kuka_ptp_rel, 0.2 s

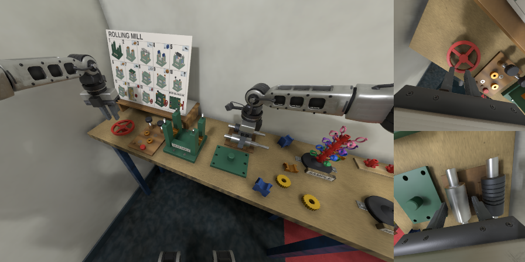R joints 90 38 -106 87 -89 74 -18, 495 -197 876, 0 0 -100, 91 -41 0, 58. L joints 100 38 -116 52 -71 79 11, 575 356 941, 0 0 -100, 0 -100 0, 24. Torso joints 414. Base. Camera 122 -1 1290, 72 -1 -70, -1 -100 0

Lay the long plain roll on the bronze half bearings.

R: PTP_REL {A1 -0.53, A2 -0.14, A3 -0.04, A4 -0.41, A5 -0.21, A6 -0.31, A7 0.32}
R: GRIP(29.7)
L: PTP_REL {A1 -0.33, A2 -0.01, A3 -0.04, A4 0.06, A5 -0.07, A6 -0.38, A7 0.07}
SET_torso({t1 3.5})
